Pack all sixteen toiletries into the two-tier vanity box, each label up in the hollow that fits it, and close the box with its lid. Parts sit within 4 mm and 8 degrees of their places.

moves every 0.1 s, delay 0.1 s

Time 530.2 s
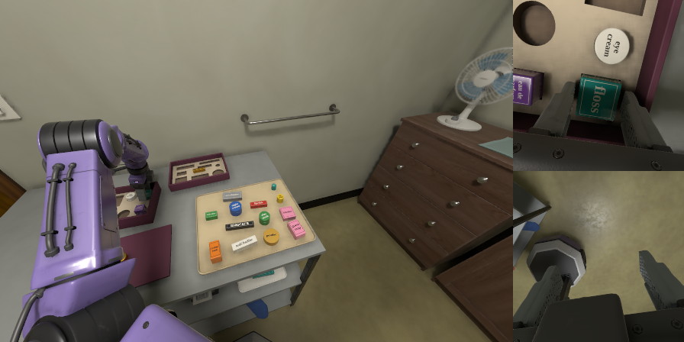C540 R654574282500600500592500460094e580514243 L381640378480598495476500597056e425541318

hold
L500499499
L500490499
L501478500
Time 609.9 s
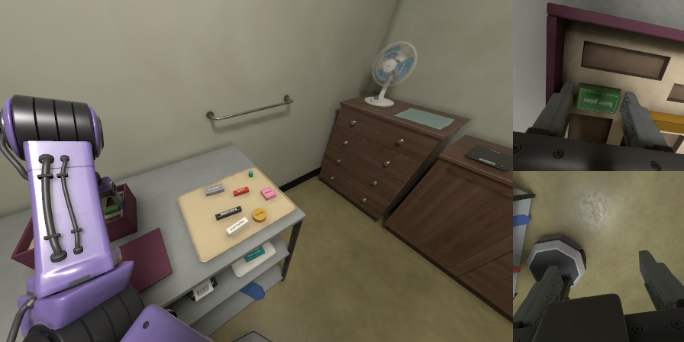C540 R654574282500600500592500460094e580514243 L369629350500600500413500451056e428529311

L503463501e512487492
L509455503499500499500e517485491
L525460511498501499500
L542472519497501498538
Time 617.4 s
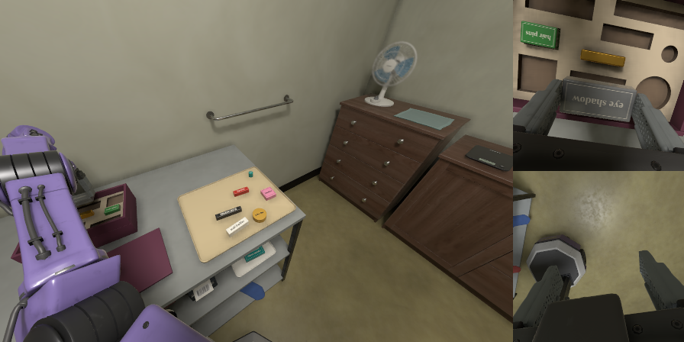C540 R654574282500600500592500460094e580514243 L342617351510598482413500451083e402552309

hold
L501509500
L501518500
L501524500
L501523500
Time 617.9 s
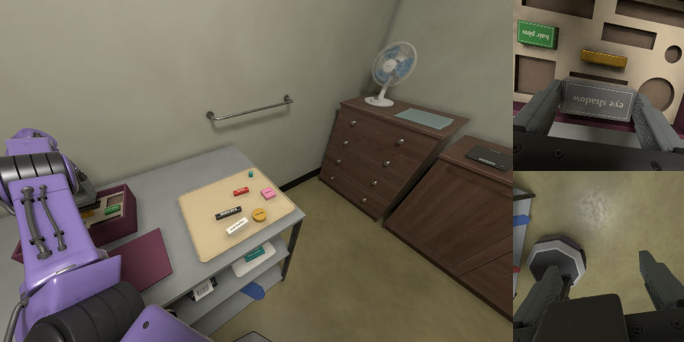C540 R654574282500600500592500460094e580514243 L342620352510598482413500451083e402552310

L500518500
L500513500
L500508500
hold
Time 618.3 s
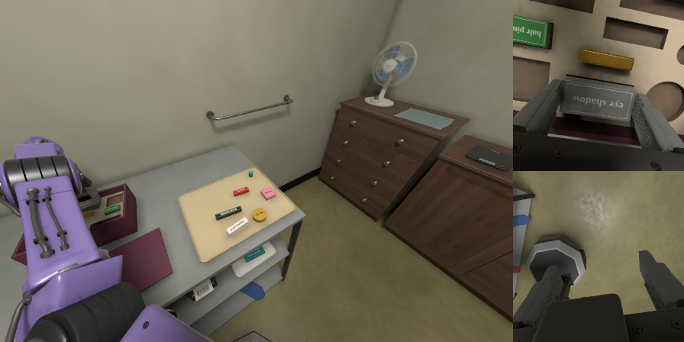C540 R654574282500600500592500460094e580514243 L343626352510598482413500451083e402555311

hold
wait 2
L500502499
L500505499500500500510
L500505500
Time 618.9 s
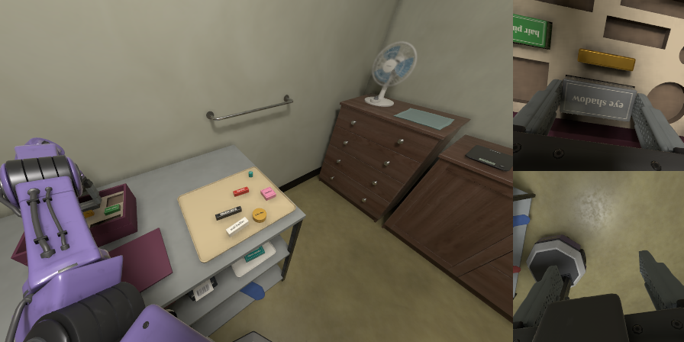C540 R654574282500600500592500460094e580514243 L342627351510598482413500451083e402555311

hold
hold
L500499500
L500490499
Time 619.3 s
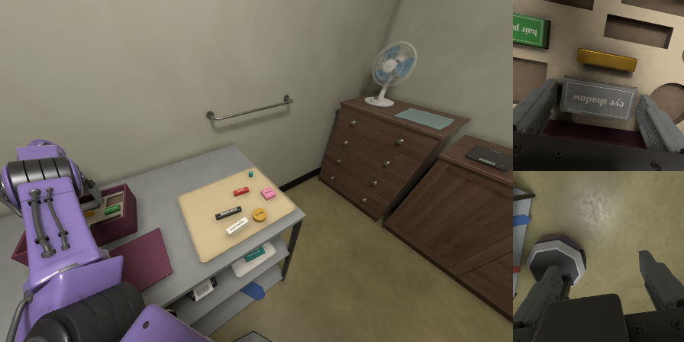C540 R654574282500600500592500460094e580514243 L343628352510598482413500451093e402556311

L502479500
L512468503e515477502
L525464506501501501492e526465505
L543471510
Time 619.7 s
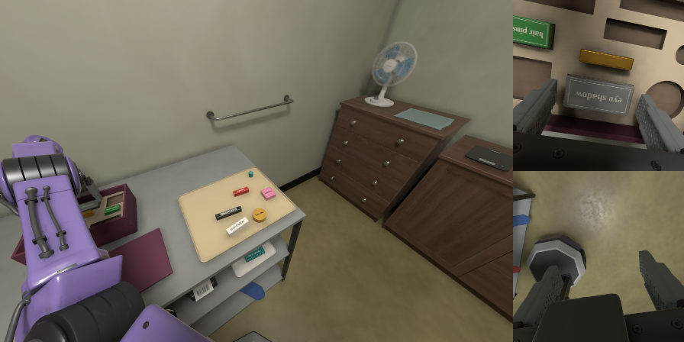C540 R654574282500600500592500460094e580514243 L343623352510598482413500451093e403553311

L557480513502501501500
L566491515502500501500
L569497516502500501500
L569501516502501501500
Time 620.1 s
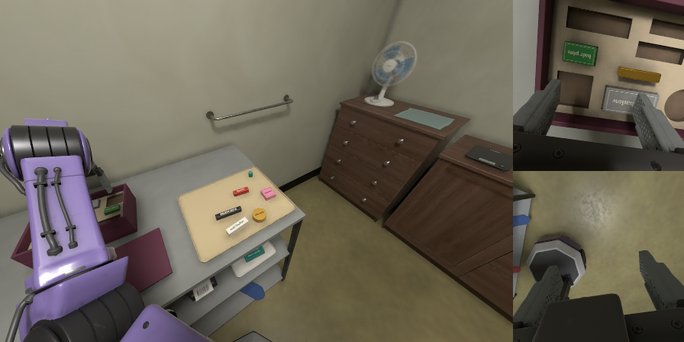C540 R654574282500600500592500460094e580514243 L359615356509598484412500452085e417538313

L570502517502501501500
L570502517502501501500e550482501
L570502517502501501500e549485500
L570502517502501501500e547488498
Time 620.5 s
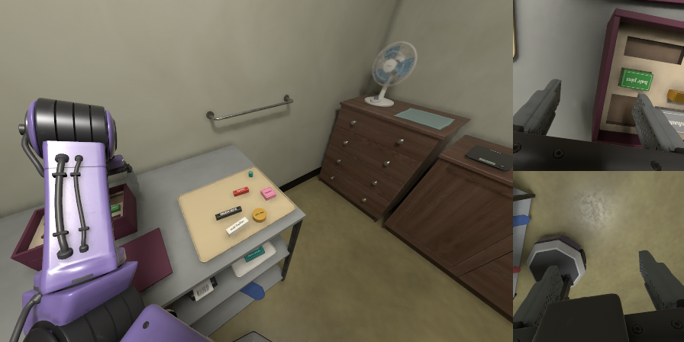C540 R654574282500600500592500460094e580514243 L382616361507599487412499452085e433530313

L570502516502501501500e544490496
L570502517502501500500e542493495
L570502517503501500500e541495494
L569502517
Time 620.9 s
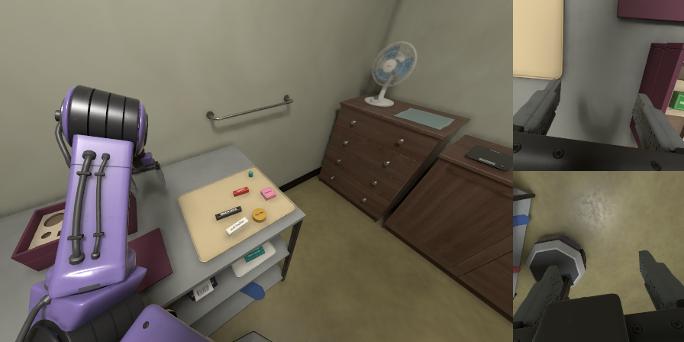C540 R654574282500600500592500460094e580514243 L407617367505599489411499453085e452526312

L569502517503501501500
L569502517
L570502517502501501500
L570503517502501501500
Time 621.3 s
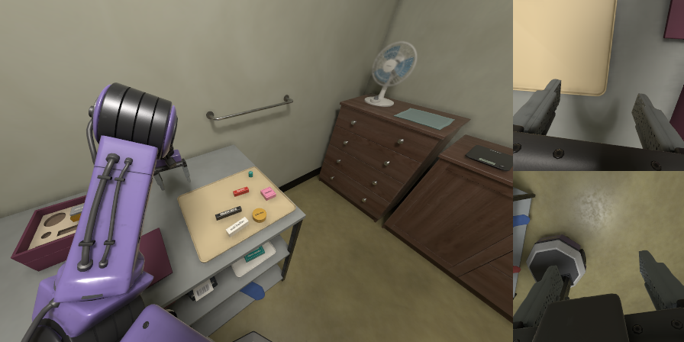C540 R654574282500600500592500460094e580514243 L427617372503600492411499454085e461526310

L570503517503501501500e534508494
L569502517e533510494
L570502517503501500500e531511495
L570503516502501500500e528513497
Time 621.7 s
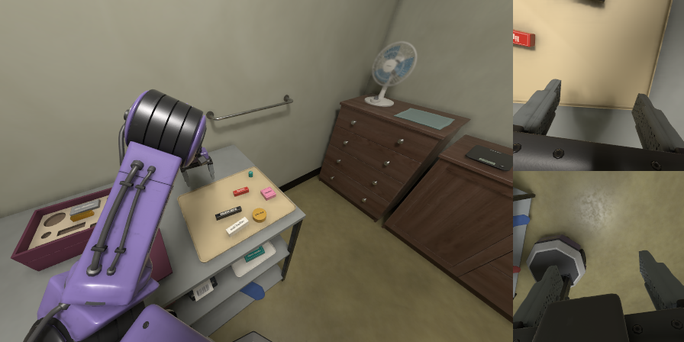C540 R654574282500600500592500460094e580514243 L449618378502600495411499455085e472528308

L569504516503501501500
L568509516
L565515516503501501500e515517505
L550527512e511520509
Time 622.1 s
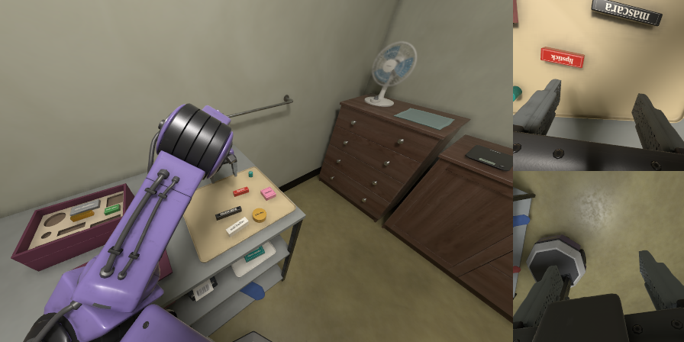C540 R654574282500600500592500460094e580514243 L472619383500600497410499456085e481533308

L532537509502501500500
L515538504502500500500
L505532502
L501520500
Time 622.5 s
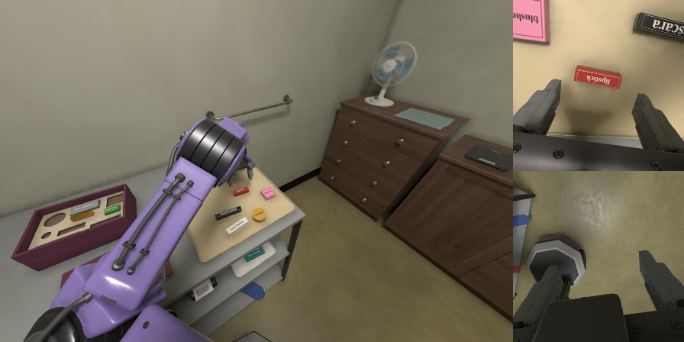C540 R654575282500600500592500460094e580514243 L485629387500600499410499457085e484540311

hold
hold
hold
hold
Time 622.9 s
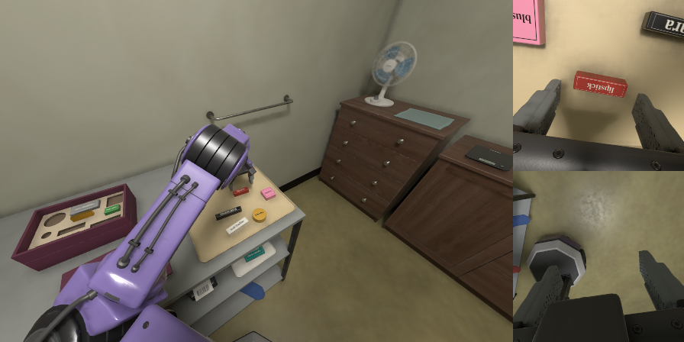C540 R654574282500600500592500460094e580514243 L486635387500600500410500456085e485542312

hold
L499508499500501500500
L498516499500502500500
L498522498
L499522499
